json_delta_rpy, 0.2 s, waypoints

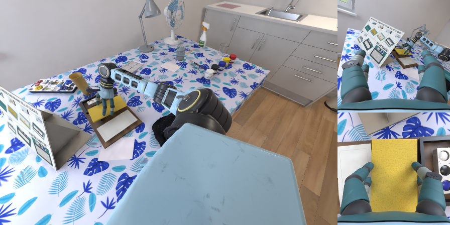R 590 -308 70, 23 43 -87, 89 -46 0, 79, tips 19 -50 133, 19 46 134, -19 61 132, -19 -60 132. L 441 183 236, 58 -81 -7, -76 -57 32, 112, tips 19 66 131, 19 -66 131, -19 -66 131, -19 66 131. Base. Head -67 52. Camera 84 -68 566, 24 -56 -79, -92 -40 0

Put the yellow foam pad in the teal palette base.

{"right": {"position": {"x": -56.3, "y": -24.7, "z": 19.2}, "rotation": {"roll": 0.2, "pitch": 0.2, "yaw": -9.4}, "thumb": {"thumb_x": 0.0, "thumb_y": 0.2, "thumb_z": 0.0}, "index": {"index_x": 0.0, "index_y": 0.4, "index_z": 0.3}, "middle": {"middle_x": 0.0, "middle_y": -14.2, "middle_z": 3.5}, "ring": {"ring_x": 0.0, "ring_y": 14.4, "ring_z": 3.0}}, "left": {"position": {"x": -0.5, "y": -0.3, "z": 0.3}, "rotation": {"roll": 0.1, "pitch": -0.1, "yaw": 0.0}}, "base": {"forward": 0.1, "left": -0.1, "turn_left": 0.0}, "head": {"pan": 0.1, "tilt": 0.0}}
